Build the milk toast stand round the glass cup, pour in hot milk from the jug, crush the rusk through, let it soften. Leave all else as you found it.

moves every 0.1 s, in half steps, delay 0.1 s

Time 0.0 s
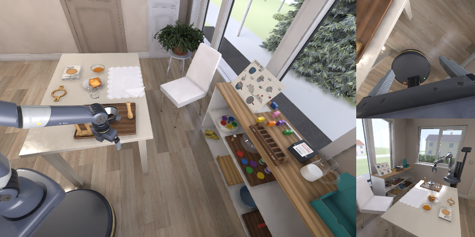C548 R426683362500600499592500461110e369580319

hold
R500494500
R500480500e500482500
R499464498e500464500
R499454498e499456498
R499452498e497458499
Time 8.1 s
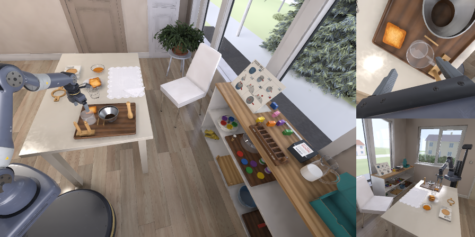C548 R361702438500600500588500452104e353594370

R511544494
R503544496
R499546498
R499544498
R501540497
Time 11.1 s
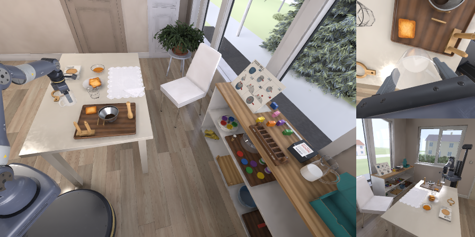C548 R337683445500600499565499424083e342591368

R486494503501510502500
R496496500
hold
hold
hold
B498505499
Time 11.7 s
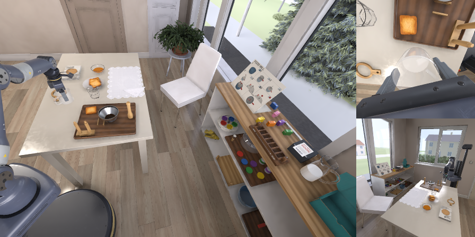C548 R334682447500600500560500420083e340592368

B495514497
B492524494
B490533492
B487541490
B484549488
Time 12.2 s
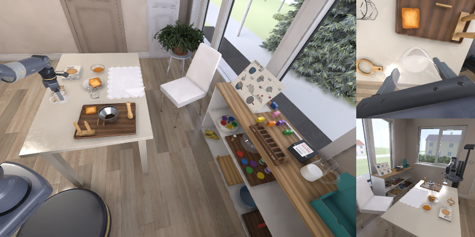C548 R325682448500600500559500419083e332592369

B483554487
B482559486
B481561485
B480562485
B480562485
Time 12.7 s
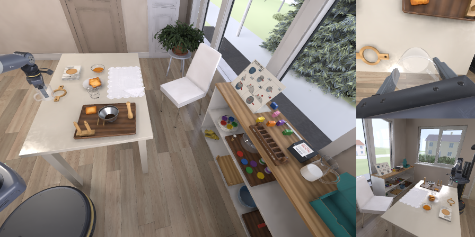C548 R300682452500600500554500416083e304592373

B480562485
B482558486
B483554487
B485547488
B487539490
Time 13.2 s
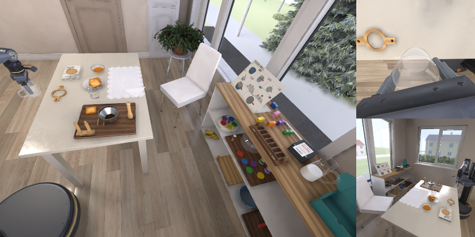C548 R276682457500600500550500413083e275592379

B490531493
B494521495
B497512497
B499505499
B502508498
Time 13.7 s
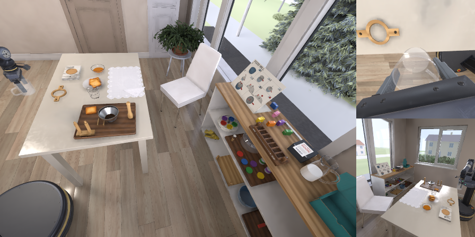C548 R267682460500600500548500412083e261592382

B505518496
B509530494
B511540492
B513547490
B515553489
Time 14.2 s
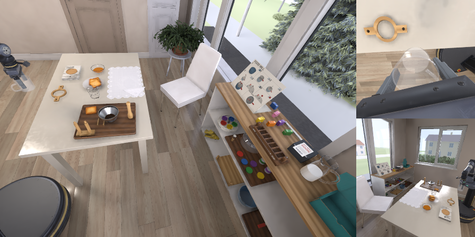C548 R260682471500600500546500411083e254592391

B517558488
B518561487
B519563486
B518563487
B517560488
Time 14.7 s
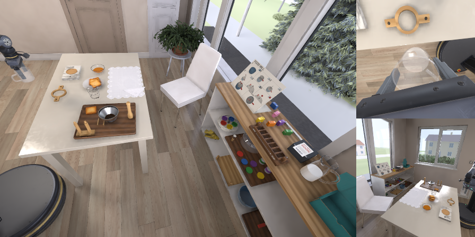C548 R245682496500600500541500409083e236592416

B516555488
B515550489
B512543491
B510534493
B507525494
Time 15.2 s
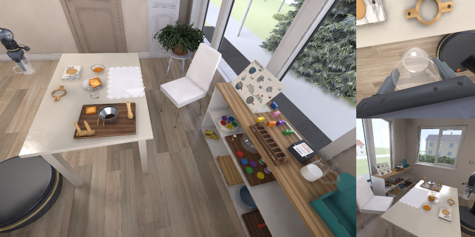C548 R234683518500600500538500407083e221592439

B504515497
B503506499
B508504498
B518507495
B530513492
